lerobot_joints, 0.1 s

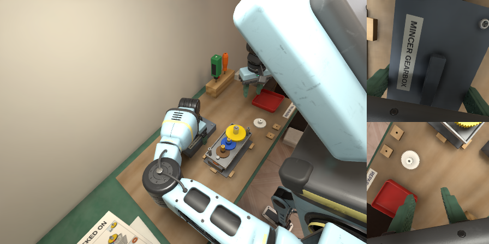R joints 129 52 -95 123 -79 91 -69, 410 -214 186, 0 0 -100, 65 76 0, 44. L joints 109 12 -97 77 86 -80 -25, 541 30 34, 0 0 -100, 100 -1 0, 98. Torso joints 420. Base. Camera 210 320 706, 51 -37 -78, -74 -65 -17
{"right_j1.pos": 129.0, "right_j2.pos": 51.8, "right_j3.pos": -94.5, "right_j4.pos": 123.1, "right_j5.pos": -79.2, "right_j6.pos": 90.6, "right_j7.pos": -68.7, "right_grip.pos": 40, "left_j1.pos": 109.2, "left_j2.pos": 12.4, "left_j3.pos": -96.9, "left_j4.pos": 77.2, "left_j5.pos": 86.2, "left_j6.pos": -80.5, "left_j7.pos": -25.1, "left_grip.pos": 89, "t1.pos": 419.8, "forward.pos": 0.0, "left.pos": 0.0, "turn_left.pos": 0.0}

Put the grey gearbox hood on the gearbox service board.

{"right_j1.pos": 129.0, "right_j2.pos": 51.8, "right_j3.pos": -94.5, "right_j4.pos": 123.1, "right_j5.pos": -79.2, "right_j6.pos": 90.6, "right_j7.pos": -68.8, "right_grip.pos": 40, "left_j1.pos": 109.0, "left_j2.pos": 12.3, "left_j3.pos": -97.0, "left_j4.pos": 77.1, "left_j5.pos": 86.0, "left_j6.pos": -80.3, "left_j7.pos": -24.7, "left_grip.pos": 100, "t1.pos": 419.8, "forward.pos": -0.1, "left.pos": -0.1, "turn_left.pos": 0.0}
